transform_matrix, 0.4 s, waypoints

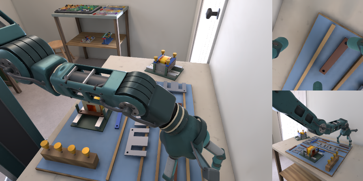R 731 -78 60, 25 0 -97, -97 -1 -25, 107, tips 0 -62 153, 54 31 153, -54 31 153. Base. Camera 665 -288 455, -21 74 -64, 97 25 -3
matrix: 0.013 -0.968 0.250 0.731 -1.000 -0.013 0.002 -0.078 0.001 -0.250 -0.968 0.060; gripper: 0.107; thumb: 0.000 -0.062 0.153; index: 0.054 0.031 0.153; middle: -0.054 0.031 0.153
base: 0.000 0.000 0.000

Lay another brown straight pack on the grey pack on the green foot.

matrix: -0.008 -0.968 0.251 0.731 -1.000 0.007 -0.006 -0.084 0.005 -0.251 -0.968 0.052; gripper: 0.108; index: 0.053 0.031 0.153; middle: -0.054 0.031 0.152
